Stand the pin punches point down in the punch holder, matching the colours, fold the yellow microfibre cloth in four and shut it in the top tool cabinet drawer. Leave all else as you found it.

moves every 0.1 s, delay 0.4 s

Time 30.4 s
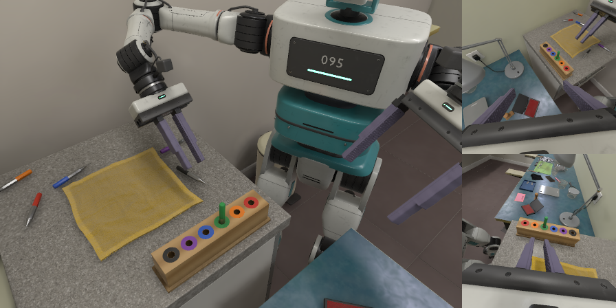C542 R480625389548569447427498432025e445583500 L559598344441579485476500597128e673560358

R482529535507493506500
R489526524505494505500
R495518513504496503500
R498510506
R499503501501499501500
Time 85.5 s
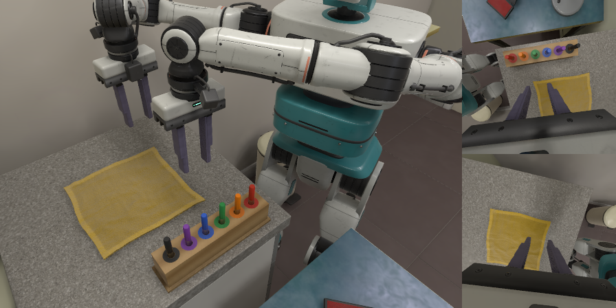C542 R444621423499600500575500566044e444576495 L482619380499600497420497440044e557559367

hold
hold
R500505500 L500506500
R501512500 L501513500500499500500
R501521501 L501522501501498500500
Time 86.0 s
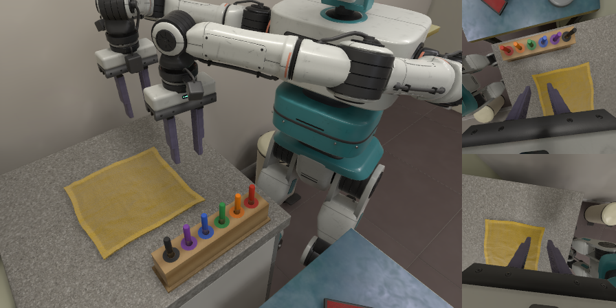C542 R443621430499600500579500562044e447576501 L479619385499600497417497444044e552558368

R501529501 L501530502501498500500
R502534501 L501535501501498499500
R501535502 L501536500501497499500
R501535501 L501537502501497500500
R502535501 L501537502501497500500
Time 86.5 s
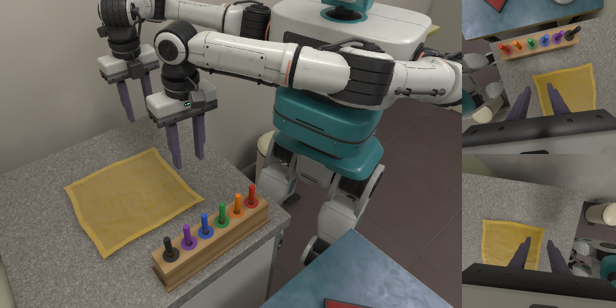C542 R443628430499600500579500562044e447578503 L479626385499600498418497443044e552563365

R502533501 L501535501501498500500
R501531501 L501532501501498500500
R501525500 L501526500
R502518499 L501520499500499500500
R502511499 L501512499
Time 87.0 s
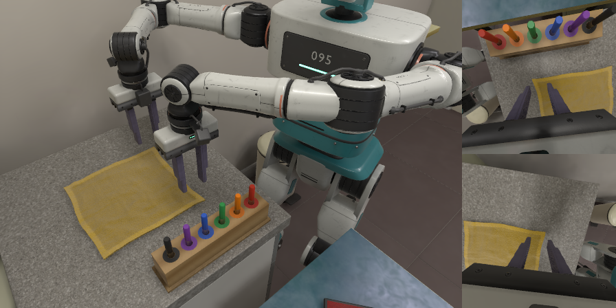C542 R444647431499600501579500562044e448583506 L480647386500600499421500438044e551573363

R500506499499500499488 L500506499500500500488
L500502500
R499502501500500500476 L500502501500500500490
R499502502 L499502501
R500502502501500499490 L499501501500500499490
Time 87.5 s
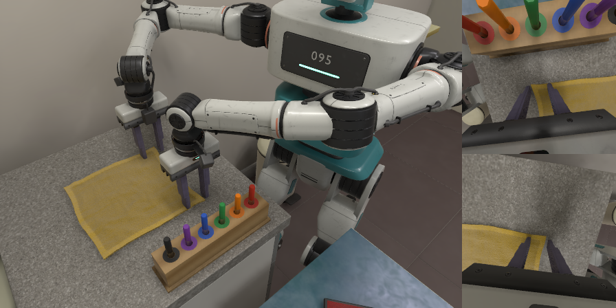C542 R445658431500600500579500562044e448585506 L480658386500600500422500437044e551578363

R500502502501500499490 L499501501500500499490
R499502502501500500490 L499502501501500500490
R499502503501500500490 L500502502501500500490
R500502502500500499495 L500501502500500500490
R500501502500500499495 L500501502500501499490
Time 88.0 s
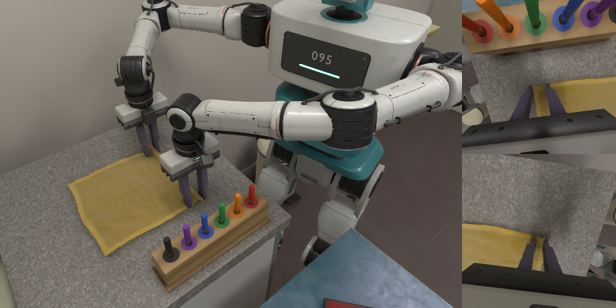C542 R445658431500600500579500562020e448585506 L480658386500600499423500437032e550578363

R500501502501500500495 L500500502500501499490
R501500502501500500500 L502499503501500500490
R504498504 L505498504501500500494
R509495507 L508495505500500500494
R512493508 L512493508500500500494
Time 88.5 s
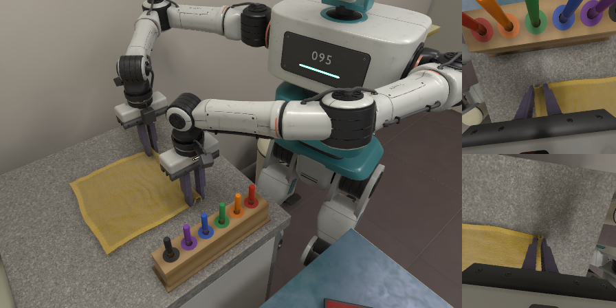C542 R444658431500600499579501562011e448585507 L480658386500600499422499437024e550578363

R515493510 L515493510500500500493
R517494512 L517493512
R518494514 L519494514500500499500
R519495515 L519496515
R515497512 L514498512
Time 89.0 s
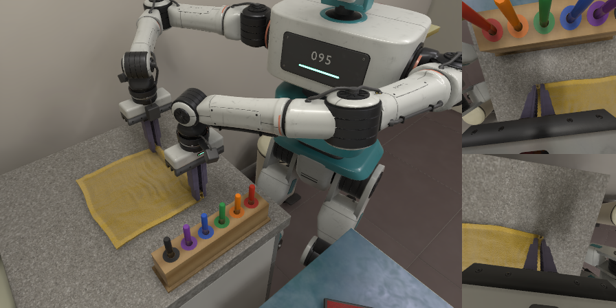C542 R449656434500600500579500562007e449585510 L484656390499600500422500437008e553575360

R510499507 L509499507
R505500503 L505499503
hold
hold
hold
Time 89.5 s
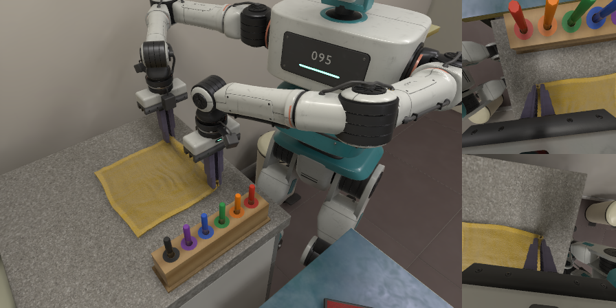C542 R457653441499600500579501562007e452584516 L493653396500600500422499437008e555572358

R499499500 L499500500
R497494498 L497495499499500501500
R493488495499500501500 L494488496498500502500
R487479491497500503500 L488478491496500505500
R481472487496500505500 L482472486495500507500
R475473482496500506500 L476472482494501508500
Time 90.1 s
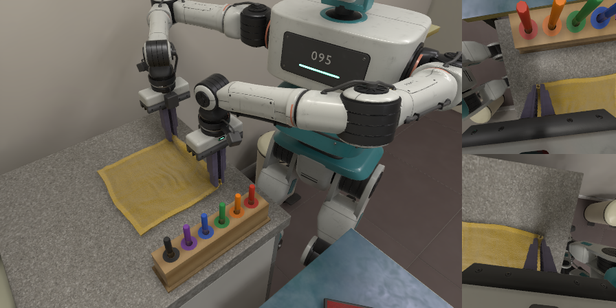C542 R458653442500600500579500562007e452584516 L494653397500600500423500437008e556571357

R470477478496500506500e493493486 L471477478493501508500e500492504
R466485476496500506500e493493485 L467485476493500508500e498491508
R464492474495500506500 L465492475493500509500
R464502474495500506500 L465501475493500509500
R465510475495500506500 L466510475493500509500
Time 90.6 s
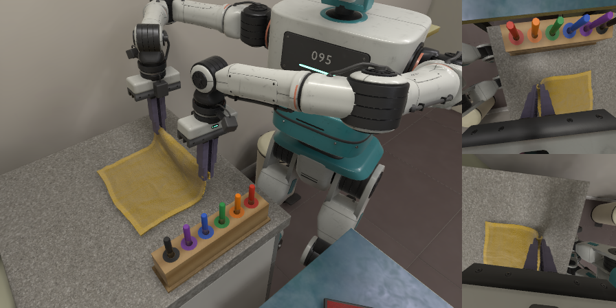C542 R448640434492600494578510562007e450582512 L484640390488599491423485438008e556564359

R468518477496500506500 L469517477493501509500
R472524480496500506500 L472522479493501509500
R477526484496500505500 L478524484495500507500
R483525488496500504500 L483523488496500506500
R489521492497500504500 L488520492496500505500
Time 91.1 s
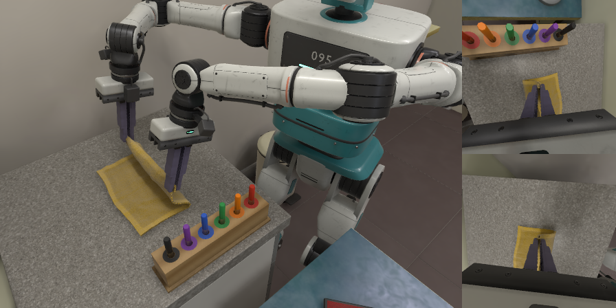C542 R429640420482597486577523560007e447582504 L465640376473594478427465441008e552566364

R492517494498500503500 L493517495497500504500
R495512497499500502490 L496511497
R497507498499500501524 L497507498499500501523
R499503499
R500501500 L500501500
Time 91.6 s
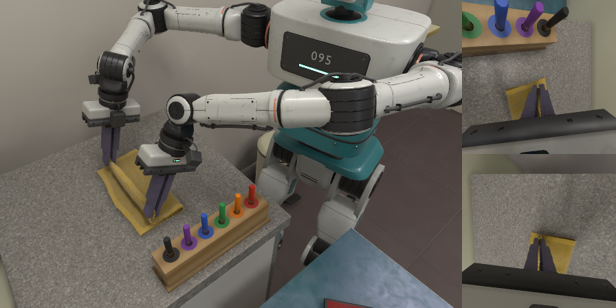C542 R419653413475595480574532559006e446585500 L455652368463588470431452446007e550574366

hold
hold
hold
hold
hold
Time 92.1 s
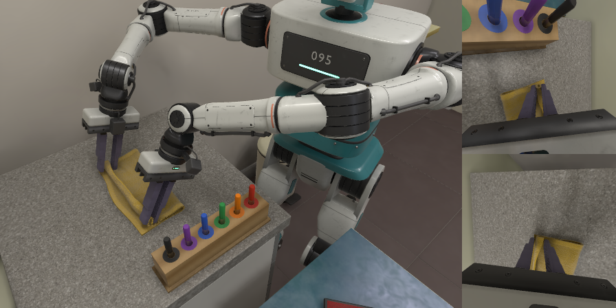C542 R417655412473594479574534558029e446586500 L454654368461587468432450446030e549575366

R501496501501498500531 L503493500500500500504
R502490502501495500500 L507484500500499500500
R503483502502490500500 L514472498500497500500
R504480502503486500500 L521463496500495500500
R504481502504484501500 L529460492500493500500
R504484502505484501500 L535463488500492500500
